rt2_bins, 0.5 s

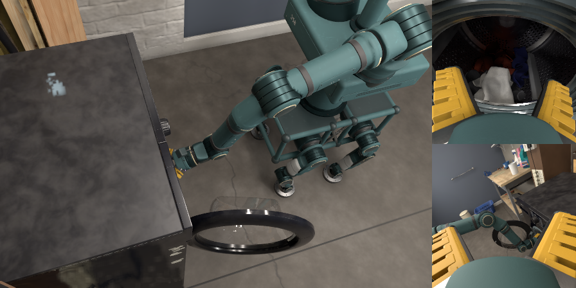R 493 -201 1140, 28 96 -7, 92 -29 -25, 87. L 705 158 555, 94 -1 -34, 0 -100 3, 81. Camera 794 691 1714, -22 -43 -87, -95 31 8

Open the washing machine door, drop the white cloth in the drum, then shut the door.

0 128 128 128 128 128 128 1 64 134 167 113 158 139 249
